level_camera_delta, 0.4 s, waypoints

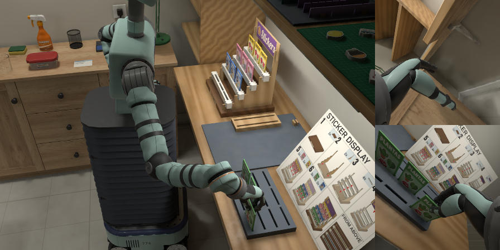R 187 890 724, 7 100 1, 98 -7 19, 2, tips 13 33 105, 18 47 106, 3 47 106. L -195 1115 1717, 45 82 35, -64 57 -51, 81, tips 13 10 103, 18 -89 104, 3 -90 105. Base. Camera 1844, 0 62 79, 100 1 0

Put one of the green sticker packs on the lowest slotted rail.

R500470500500500500498t499503499i499496499m501496499 L500500500 B500500500
